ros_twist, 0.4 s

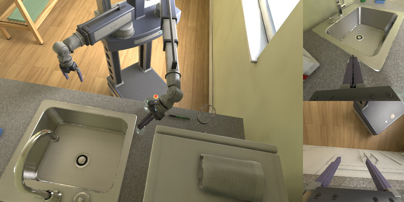R 127 -572 902, 0 0 -100, 72 70 0, 80. L 642 -435 978, -7 -73 -68, -100 10 0, 1. Camera 962 -656 1856, -40 34 -85, 58 81 5

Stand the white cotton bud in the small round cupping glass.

right_twist: {linear: {x: 0.000, y: 0.000, z: 0.000}, angular: {x: 0.00, y: 0.00, z: 0.00}}
right_gripper: {position: 0.080}
left_twist: {linear: {x: -0.001, y: 0.001, z: 0.001}, angular: {x: 0.00, y: 0.00, z: 0.00}}
left_gripper: {position: 0.030}
